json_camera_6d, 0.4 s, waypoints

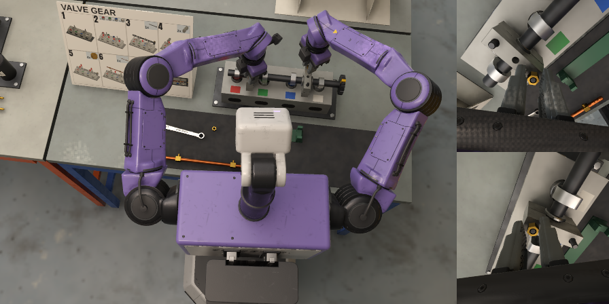R 255 -271 1444, 0 31 95, 45 85 -28, 20. L 69 -235 1433, 0 31 95, 45 85 -28, 20. Base. Camera 1448, 0 -31 -95
{"right": {"position": [0.255, -0.271, 1.444], "rotation": [0.891, -0.431, 0.143, 0.455, 0.847, -0.277], "gripper": 0.020}, "left": {"position": [0.069, -0.235, 1.433], "rotation": [0.892, -0.428, 0.143, 0.451, 0.849, -0.275], "gripper": 0.020}, "base": [0.000, 0.000, 0.000]}

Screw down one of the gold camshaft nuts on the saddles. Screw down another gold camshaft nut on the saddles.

{"right": {"position": [0.255, -0.271, 1.445], "rotation": [0.025, -0.950, 0.310, 1.000, 0.024, -0.008], "gripper": 0.020}, "left": {"position": [0.069, -0.235, 1.432], "rotation": [0.030, -0.950, 0.311, 1.000, 0.029, -0.008], "gripper": 0.020}, "base": [0.000, 0.000, 0.000]}
